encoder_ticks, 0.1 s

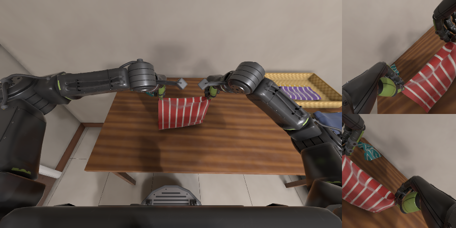R joints 55 42 -45 124 41 -94 48, 488 -164 979, 11 0 -99, 98 13 11, 0, tips 16 42 122, 20 57 125, 4 57 125, -13 53 121, -28 55 109. L joints 86 30 -83 116 46 -85 76, 491 40 982, 12 -1 -99, -98 16 -12, 0, tips 15 -39 126, 21 -50 126, 4 -50 124, -13 -47 121, -28 -48 110. Torso joints 393. Base. Head 0 52. Camera 98 -1 1355, 62 0 -79, 0 -100 0
2672,2530,1538,3454,2509,980,2599,0,16,42,122,20,57,125,4,57,125,-13,53,121,-28,55,109,3030,2395,1100,3373,2576,1077,2912,0,15,-39,126,21,-50,126,4,-50,124,-13,-47,121,-28,-48,110,393,0,0,2048,2048,2639

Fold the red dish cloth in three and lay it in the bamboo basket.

2713,2539,1549,3486,2550,939,2617,0,17,52,118,20,50,122,5,55,123,-13,53,121,-28,55,109,3071,2394,1115,3402,2615,1044,2927,0,17,-61,118,20,-38,121,4,-47,123,-13,-47,121,-28,-48,110,392,0,0,2048,2049,2638
